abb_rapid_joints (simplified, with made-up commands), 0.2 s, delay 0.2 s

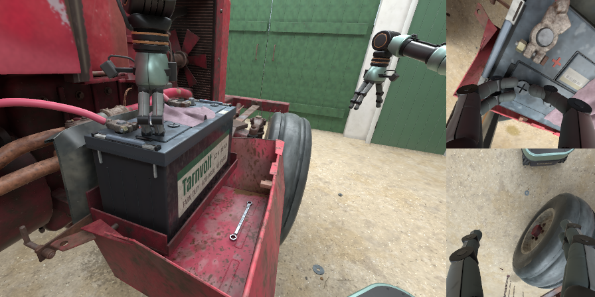R joints 24 0 81 0 -105 -90, 544 -237 843, 0 0 -100, 0 100 0, 126, tips 0 -75 146, 12 74 147, -12 74 147. L joints -8 66 78 68 -77 152, 378 617 854, 0 0 -100, 96 -28 0, 16, tips 0 20 130, 12 -12 132, -12 -14 131. Torso joints 755. Camera -60 674 1010, 83 -39 -40, -40 -92 6
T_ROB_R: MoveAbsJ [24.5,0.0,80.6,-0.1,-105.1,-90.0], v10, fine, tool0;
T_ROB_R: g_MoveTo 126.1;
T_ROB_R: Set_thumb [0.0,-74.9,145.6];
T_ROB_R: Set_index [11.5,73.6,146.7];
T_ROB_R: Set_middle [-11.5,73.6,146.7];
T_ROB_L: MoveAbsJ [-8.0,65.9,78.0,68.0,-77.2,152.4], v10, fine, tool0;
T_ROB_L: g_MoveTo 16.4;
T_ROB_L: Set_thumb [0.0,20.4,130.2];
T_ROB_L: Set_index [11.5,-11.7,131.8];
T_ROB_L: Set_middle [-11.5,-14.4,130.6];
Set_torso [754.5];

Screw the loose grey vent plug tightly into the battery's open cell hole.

T_ROB_R: MoveAbsJ [24.4,-0.1,80.8,-0.2,-105.2,-90.1], v10, fine, tool0;
T_ROB_L: MoveAbsJ [-12.2,68.1,81.7,66.9,-72.5,107.8], v100, fine, tool0;
T_ROB_L: g_MoveTo 1.5;
T_ROB_L: Set_thumb [0.0,1.8,118.7];
T_ROB_L: Set_index [11.5,4.4,121.4];
T_ROB_L: Set_middle [-11.5,1.7,122.2];
